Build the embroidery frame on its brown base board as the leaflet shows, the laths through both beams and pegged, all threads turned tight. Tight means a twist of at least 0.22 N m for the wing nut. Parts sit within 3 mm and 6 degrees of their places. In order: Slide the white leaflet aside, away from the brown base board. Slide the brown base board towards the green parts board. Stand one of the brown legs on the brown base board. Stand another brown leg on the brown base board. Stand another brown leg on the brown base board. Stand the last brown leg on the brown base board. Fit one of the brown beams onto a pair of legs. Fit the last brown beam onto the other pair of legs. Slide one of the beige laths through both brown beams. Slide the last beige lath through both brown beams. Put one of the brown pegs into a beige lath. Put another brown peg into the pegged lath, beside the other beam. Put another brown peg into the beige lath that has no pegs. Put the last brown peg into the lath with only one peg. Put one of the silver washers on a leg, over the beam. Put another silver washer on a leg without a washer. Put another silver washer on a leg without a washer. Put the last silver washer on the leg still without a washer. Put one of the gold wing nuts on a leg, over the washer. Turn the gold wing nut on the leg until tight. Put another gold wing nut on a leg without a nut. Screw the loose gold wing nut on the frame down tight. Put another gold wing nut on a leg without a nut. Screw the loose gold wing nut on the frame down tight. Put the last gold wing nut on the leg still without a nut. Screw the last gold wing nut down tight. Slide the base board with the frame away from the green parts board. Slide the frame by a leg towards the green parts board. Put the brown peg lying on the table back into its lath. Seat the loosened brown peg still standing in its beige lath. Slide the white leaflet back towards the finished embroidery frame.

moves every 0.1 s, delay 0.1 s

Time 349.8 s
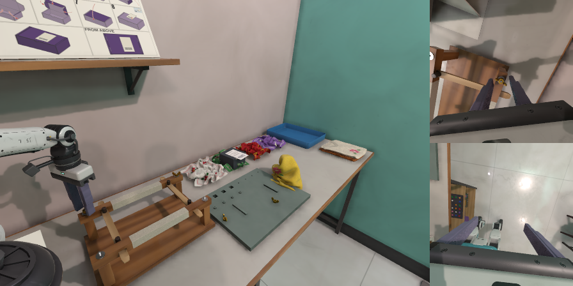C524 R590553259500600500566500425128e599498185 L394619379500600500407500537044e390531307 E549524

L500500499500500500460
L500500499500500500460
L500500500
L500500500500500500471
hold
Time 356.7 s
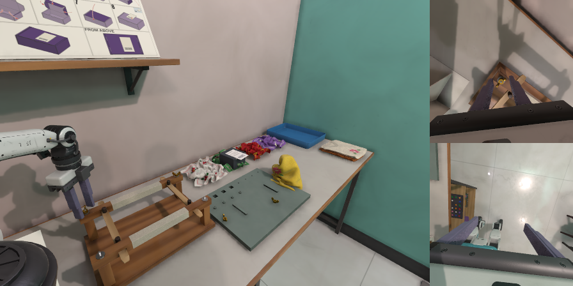C524 R590553259500600500566500425128e599498185 L394619379500600501486499599044e389534306 E549524

L500500500500446499500
L499500500499446500500e501498500
L500500500499448500500
L500500500500454500500
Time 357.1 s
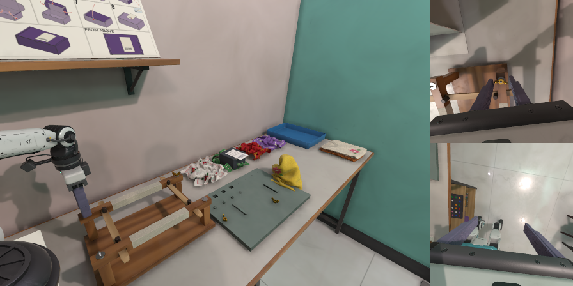C524 R590553259500600500566500425128e599498185 L394619379500600500418500558044e390533306 E549524

L500500500500473500500
hold
hold
L500500500500500500460
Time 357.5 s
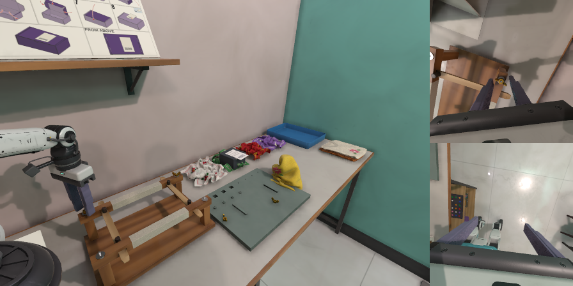C524 R590553259500600500566500425128e599498185 L394619379500600500407500537044e390532307 E549524

L500500500500500500460
L500500500500500500460
hold
L500500500500500500468
L500500499
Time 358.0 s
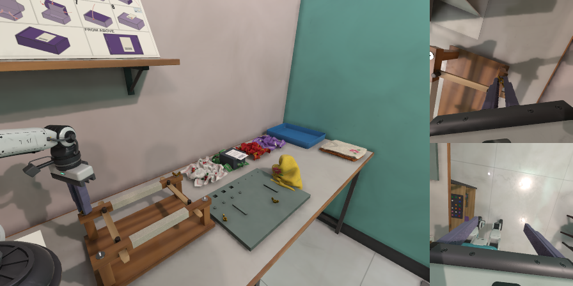C524 R590553259500600500566500425128e599498185 L394619379500600500407500537014e390532307 E549524

L500500499500505500500
L500500499500524500500
L500500500500542500500e499504499
L499500500500550500500
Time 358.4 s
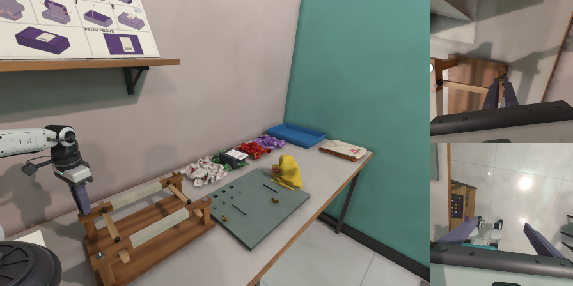C524 R590553259500600500566500425128e599498185 L394619379500600500425500566013e390532306 E549524

L499500500500553500500e498507498
L499500500500555500500
L499500500501555500500
L499500500501554500500
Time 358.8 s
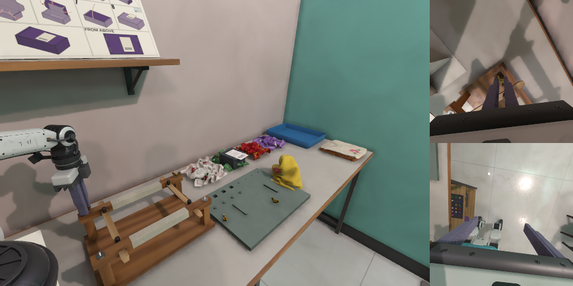C524 R590553259500600500566500425128e599498185 L394619379501600500498500600013e389534306 E549524

L499500500501554501500e498504497
L500500500501555501500
L500500501501555500500
L500500501501554500500e499504499
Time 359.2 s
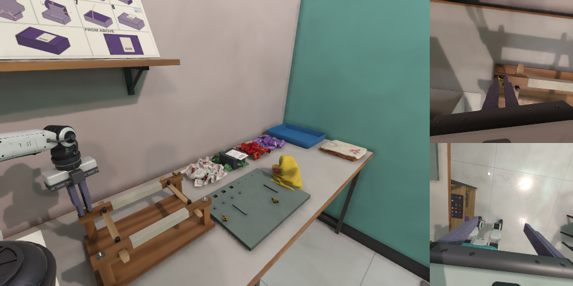C524 R590553259500600500566500425128e599498185 L394619379500600500565500576013e389536306 E549524

L500501501501554500500
L500501501501555500500
L500501501501555500500e499504500
L501501501501554500500
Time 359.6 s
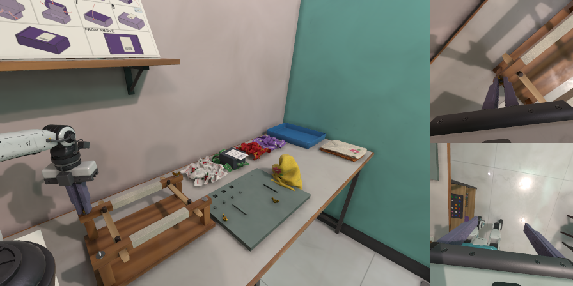C524 R590552259500600500566500425128e599498185 L393619379500600500600500492013e389537306 E549524

L501501501501554500500
L501501501500555500500e499505498
L501501501500555500500
L500501501500554499500
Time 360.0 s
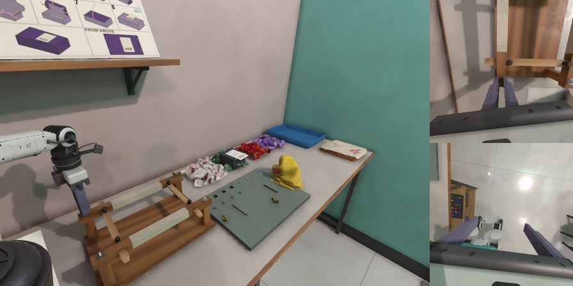C524 R590553259500600500566500425128e599498185 L394619379500600500569500428013e388538305 E549524

L500501501500554499500
L501501500501555500500e499502499
L501501500501555500500
L500501500500555500500e499505498
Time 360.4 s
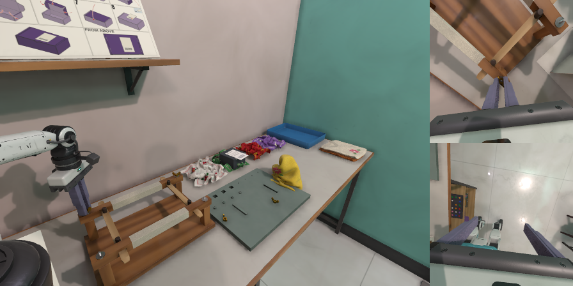C524 R590553259500600500566500425128e599498185 L394619379500600500482500402013e388539305 E549524

L500501500500554500500
L500501500500554500500
L500501500500554500500e500501500
L500501500500553500500
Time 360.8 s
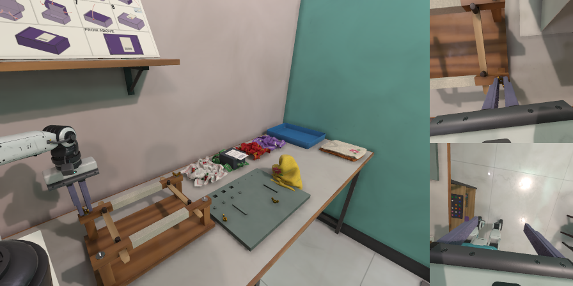C524 R590553259500600500566500425128e599498185 L394619379500600500415500447013e388540305 E549524

L499501500500546500500
L499501499501527500500e498503497
hold
hold
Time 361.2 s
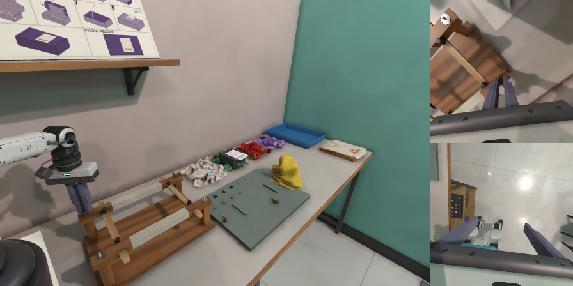C524 R590553259500600500566500425128e599498185 L394620379501600501401501488013e388541305 E549524

hold
L499501499499500500531
hold
hold
L499501499
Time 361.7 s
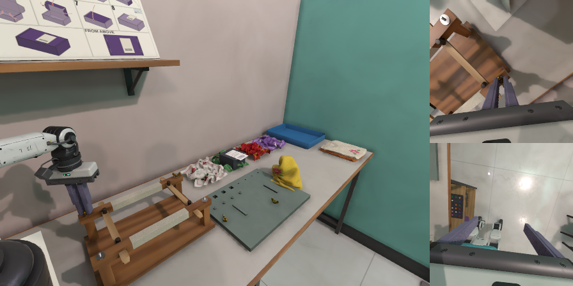C524 R590553259500600500566500425128e599498185 L394620379501600500401501488013e388542305 E549524

hold
hold
L500500500500496500500
L500500500500483500500
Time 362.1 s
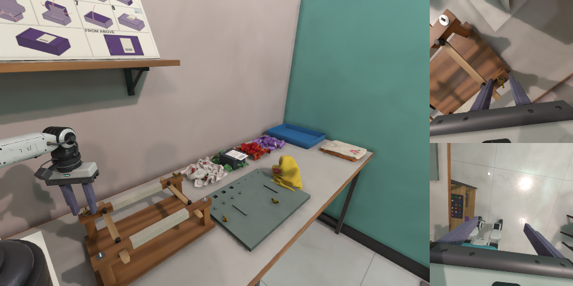C524 R590553259500600500566500425128e599498185 L394620379501600500401501488044e388542305 E549524

L500499500500468500500
L500499500500456500500e500499500
L500500500500449500500
L500500500500447500500
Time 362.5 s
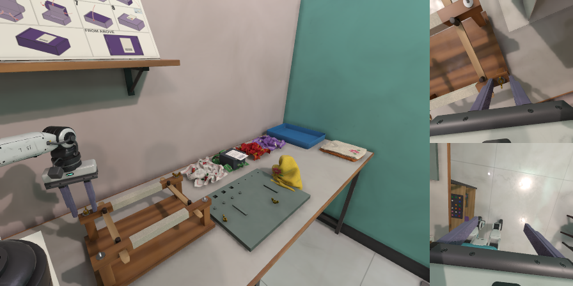C524 R590553259500600500566500425128e599498185 L394620379500600500422500438044e388540305 E549524

L500500501500446500500e500500499
L500500500500445500500
L500500500500446500500
L500500500500446500500e500498499
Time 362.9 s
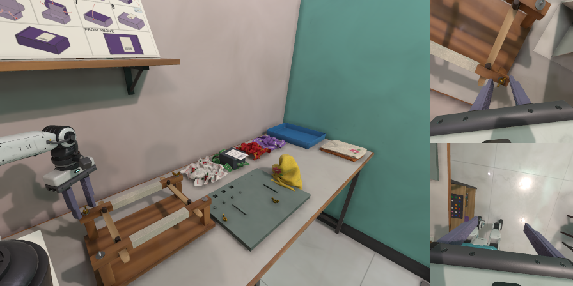C524 R590553259500600500566500425128e599498185 L394619379500600500483500401044e388539305 E549524

L500500500500445499500
L500500500500445499500
L500500500500448500500e500499500
L501500500500455500500
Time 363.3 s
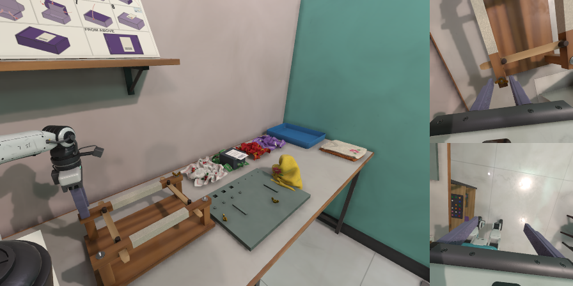C524 R590553259500600500566500425128e599498185 L394619379501600500562500421044e388538305 E549524

L500500500500464500500
L500500500500480500500
hold
hold
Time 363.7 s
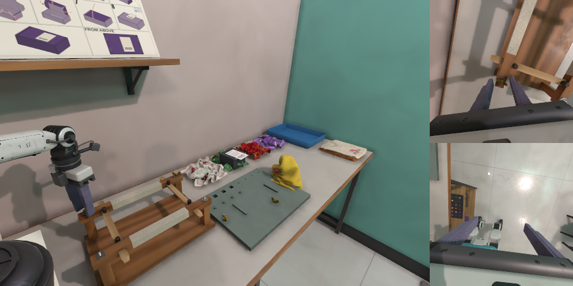C524 R590553259500600500566500425128e599498185 L394619379500600500593500463044e388537305 E549524

L500500500500501500460
L499500500500500500460
L500500500500500500460
L500500500
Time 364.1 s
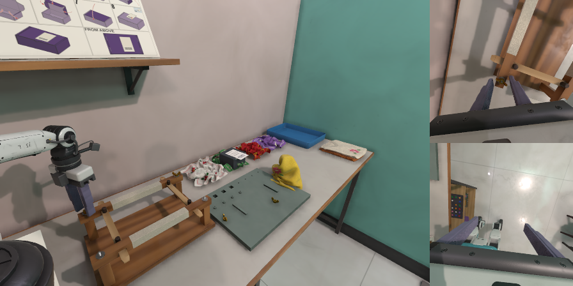C524 R590553259500600500566500425128e599498185 L394619379500600500593500464044e388537305 E549524

L499500500500500500471
hold
L500500500500506500500
L501500500500526500500
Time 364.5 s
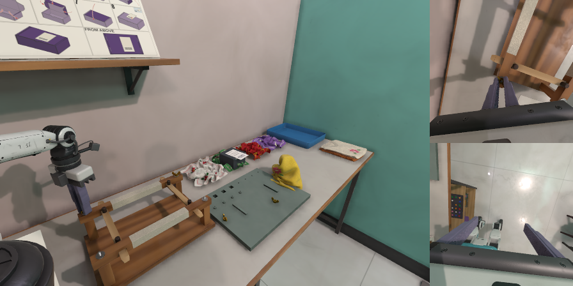C524 R590553259500600500566500425128e599498185 L394619379500600500593500464013e389537305 E549524

L501500500500545500500e499505499
L501500500500553500500
L501500500500552500500
L501500500500542500500
